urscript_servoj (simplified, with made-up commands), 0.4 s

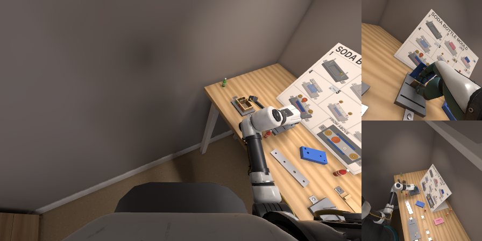R joints 5 13 95 -44 -75 70, 450 -448 39, 17 -38 -91, 37 -83 42, 13, tips 15 33 125, 24 61 125, 7 61 126, -10 40 66, -21 39 59. Torso joints 425. Base. Camera 63 -4 615, 55 1 -84, 1 -100 0
servoj([0.0876, 0.2268, 1.6625, -0.7727, -1.3075, 1.2218])
rq_move(219)
set_thumb([0.015, 0.033, 0.125])
set_index([0.024, 0.061, 0.125])
set_middle([0.007, 0.061, 0.126])
set_ring([-0.010, 0.040, 0.066])
set_little([-0.021, 0.039, 0.059])
set_torso([0.425])
set_base([0.000, 0.000, 0.0000])

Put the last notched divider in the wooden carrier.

servoj([0.0863, 0.2276, 1.6603, -0.7729, -1.3050, 1.2254])
rq_move(247)
set_thumb([0.015, 0.038, 0.125])
set_index([0.024, 0.056, 0.125])
set_middle([0.007, 0.055, 0.126])
set_ring([-0.010, 0.040, 0.065])
